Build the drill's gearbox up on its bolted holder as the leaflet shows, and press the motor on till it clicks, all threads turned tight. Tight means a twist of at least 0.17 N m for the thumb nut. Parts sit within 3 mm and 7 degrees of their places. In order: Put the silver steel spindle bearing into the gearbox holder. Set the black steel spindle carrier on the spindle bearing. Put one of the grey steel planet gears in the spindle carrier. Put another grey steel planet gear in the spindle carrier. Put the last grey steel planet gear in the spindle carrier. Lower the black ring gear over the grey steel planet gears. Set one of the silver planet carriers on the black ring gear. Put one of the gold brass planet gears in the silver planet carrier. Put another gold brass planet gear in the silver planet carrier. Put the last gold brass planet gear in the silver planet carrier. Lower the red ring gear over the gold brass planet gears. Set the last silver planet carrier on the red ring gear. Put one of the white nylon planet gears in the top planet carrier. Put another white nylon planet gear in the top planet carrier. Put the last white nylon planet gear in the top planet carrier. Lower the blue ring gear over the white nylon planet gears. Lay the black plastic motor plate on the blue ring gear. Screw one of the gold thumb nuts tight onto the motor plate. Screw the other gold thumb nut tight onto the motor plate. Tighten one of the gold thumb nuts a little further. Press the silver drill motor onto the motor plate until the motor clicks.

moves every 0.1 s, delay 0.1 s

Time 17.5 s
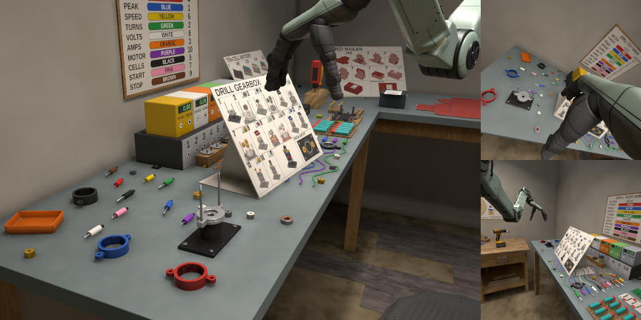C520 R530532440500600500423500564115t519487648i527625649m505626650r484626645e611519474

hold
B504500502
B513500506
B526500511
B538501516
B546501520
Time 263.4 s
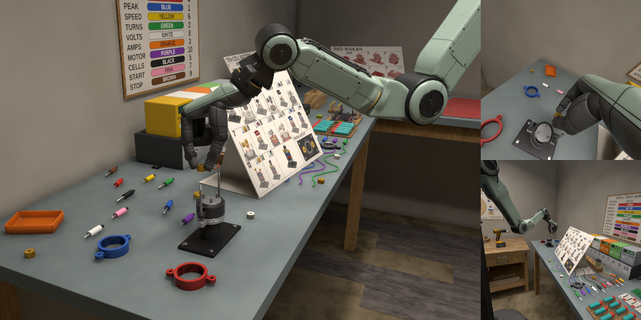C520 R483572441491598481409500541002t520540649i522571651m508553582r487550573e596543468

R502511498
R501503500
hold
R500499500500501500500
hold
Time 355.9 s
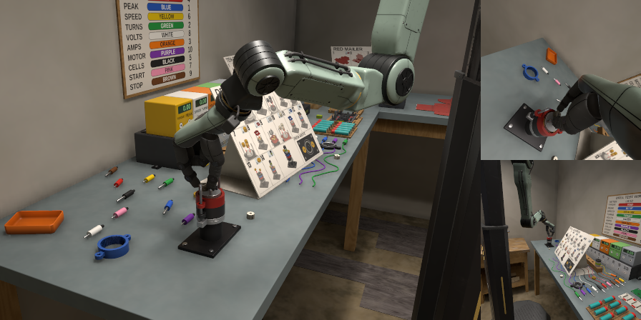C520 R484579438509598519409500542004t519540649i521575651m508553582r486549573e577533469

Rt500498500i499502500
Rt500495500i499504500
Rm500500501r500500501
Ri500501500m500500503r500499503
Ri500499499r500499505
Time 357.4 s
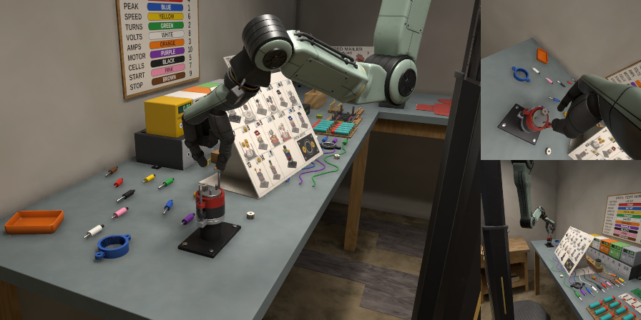C520 R488569443508599513414500551009t520536648i521576650m508552589r486548579e580533472

R526515523496516503500
R526522523496515504500
R524530522496515504500
R523537520496514503500
R518540516497510503500
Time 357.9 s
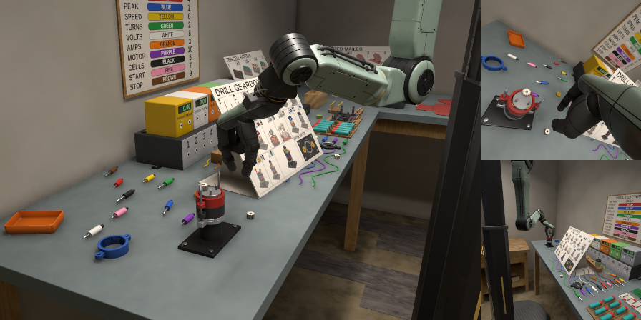C520 R502579455503600503432500574009t520536648i521576650m508552589r486548579e594535482

R512540511499507502500
R507533505500504501500
R503524501
R501513501
R500504501
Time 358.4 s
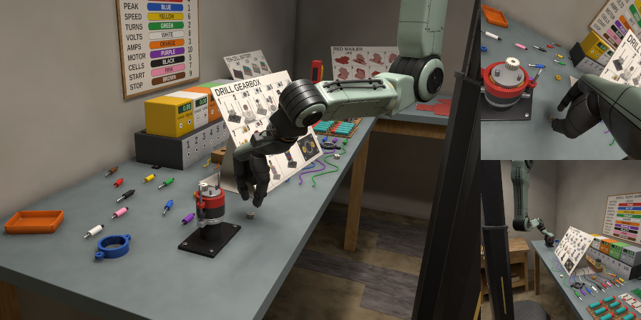C520 R508599460500600500442500581009t520536648i521576650m508552589r486548579e601534486

hold
hold
R500505500t500497500i500503500
R500510500500501500500
R500511500
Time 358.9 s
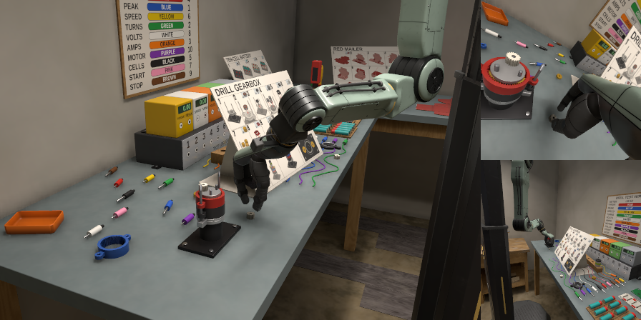C520 R508600460500600500441500581010t520535648i521577650m508552589r486548579e600534486

R500510500
R500509500
R500508500
R500505500
hold
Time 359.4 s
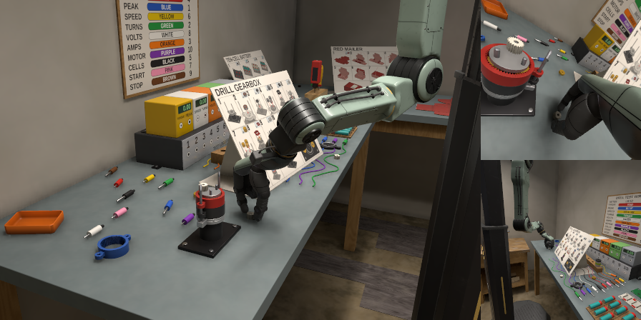C520 R508606460500600500442500582013t519533648i521579650m508552590r486548579e600534485

Ri499501500
hold
Rt500502500i500499500
Rt500504500i500496500
hold
Rt500504500i501495500
Rt500503500i501495500
Rt500503500i501495500
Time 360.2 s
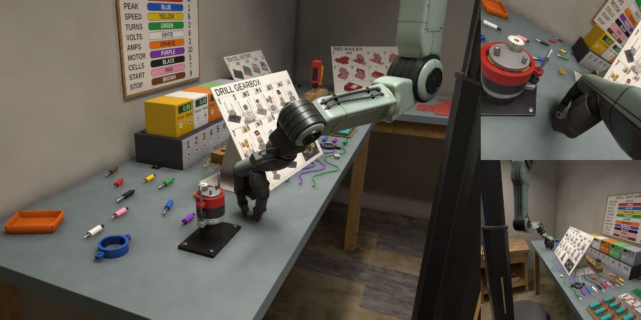C520 R508606460500600500442500582008t520537648i521576650m508552589r486548579e600534485

Rt500503500i501495500
Rt500503500i501495500
Rt500503500i501494500
Rt500502499i500496498m500500499
Ri500496498m500500497r500500497
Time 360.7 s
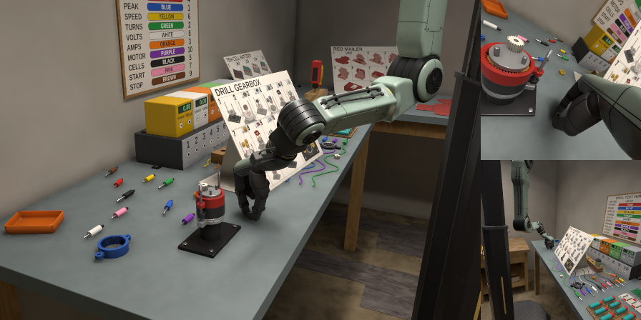C520 R508606460500600500442500582003t520540649i522571651m508552589r486548579e600534485

Rt500506499i500494498m500500496
R500500500m500500496r500500496
R500496500m500500496r500501497
R500491500
R500488499
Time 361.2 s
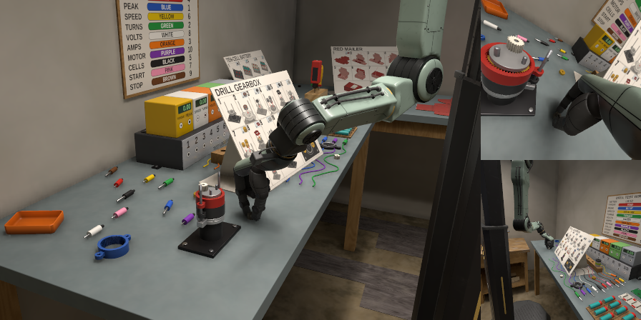C520 R508605460500600500442500582002t519540649i521570651m508552585r486549575e600534485

R500487498
R500481492
R500474485
R498467478
R495462472
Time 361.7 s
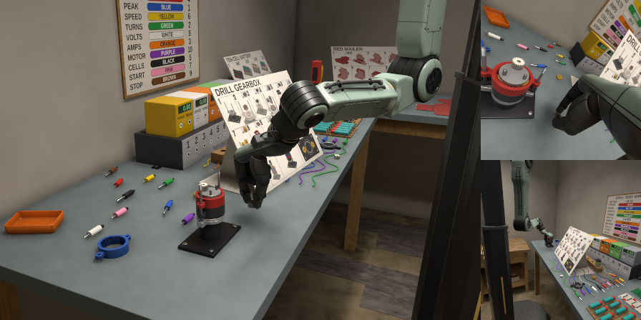C520 R508594455500600500442500582002t519540649i521570651m508552583r486549574e597534484

R489459471
R482460473
R476465478
R473472484
R474484491
